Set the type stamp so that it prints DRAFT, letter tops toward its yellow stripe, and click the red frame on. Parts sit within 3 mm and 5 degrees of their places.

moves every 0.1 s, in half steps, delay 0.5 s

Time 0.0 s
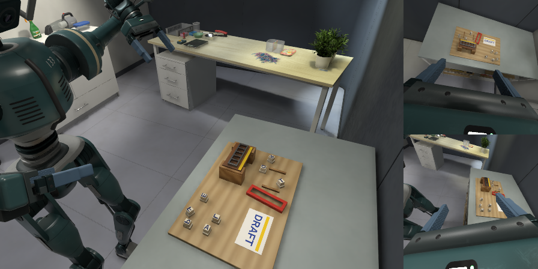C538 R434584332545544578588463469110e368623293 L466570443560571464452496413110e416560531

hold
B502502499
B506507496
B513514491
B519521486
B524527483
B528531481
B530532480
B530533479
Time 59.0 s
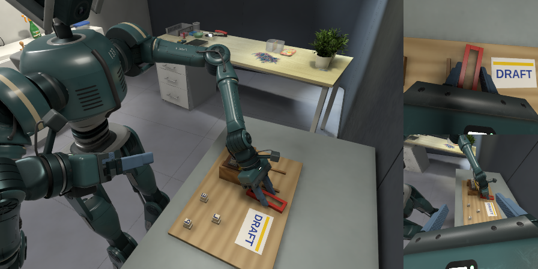C538 R461584341556544570583463457110e391623312 L550663373546582465440499420040e510580455

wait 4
L500480500
L499458502e504466506
L497432505500506500500
L494416513500512500500
L488418521499522502500
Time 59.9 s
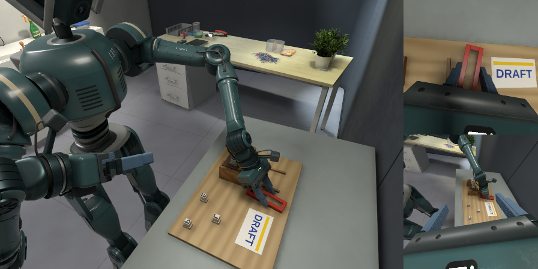C538 R461584341556544570583463457110e391623312 L550663374546582465440499420040e510580455

L483434527498532504500
L480454528498536504500
L480468530498536504500
L481478531500536504500
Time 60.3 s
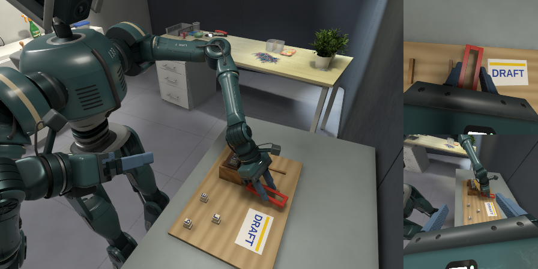C538 R461584341556544570583463457110e391623312 L550653374545582464438499422040e512571460

L481484531500536504500
L480490530498536504500
L480494530498536504500
L480496528500536504500
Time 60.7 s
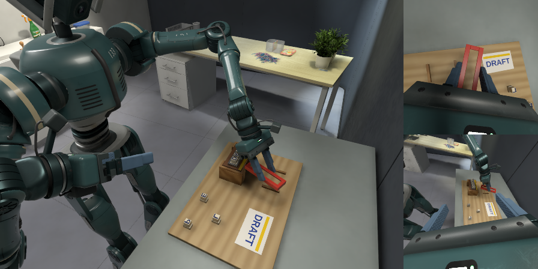C538 R461584341556544570583463457110e391623312 L546640380534582454422497438040e512564473

L482498529501536503500
L481500531501536503500
L480500530501538503500
L480500530500538504500
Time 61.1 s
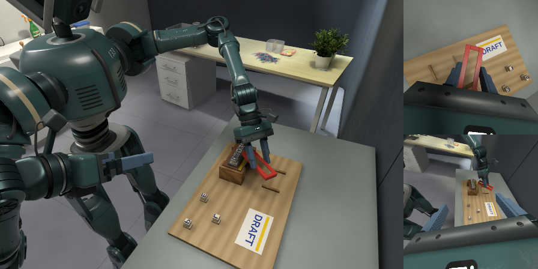C538 R461584341556544570583463457110e391623312 L541636387518582446408494460040e512565484

L481500531500536504500
L481502531501536503500
L480504530501536503500
L480504528501536503500
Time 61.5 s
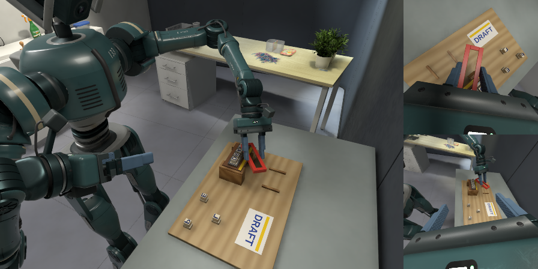C538 R461584341556544570583463457110e391623312 L537636393501583444401492486040e510570491

L480504528501536503500e499506502
L483506527503532503500e502498496
L485508524503528503500e503500495
Re500500500 L491510516502520501500e502508496
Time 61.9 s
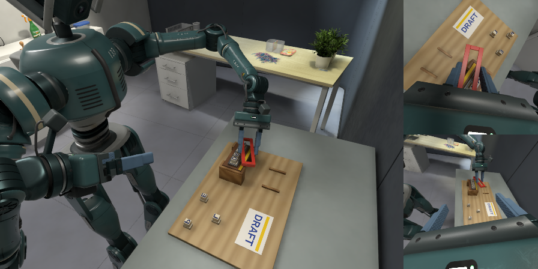C538 R461584341556544570583463457110e391623312 L533636400484583446401489513040e510574495

L493510510500512500500
L497506505500506500500
L499504502
hold
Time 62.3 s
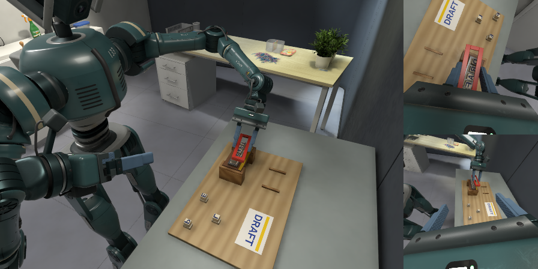C538 R461585341556544570583463457110e391624311 L529637406469583453408487537040e510575494

hold
L500506500
L501514498501500498500
L501516498
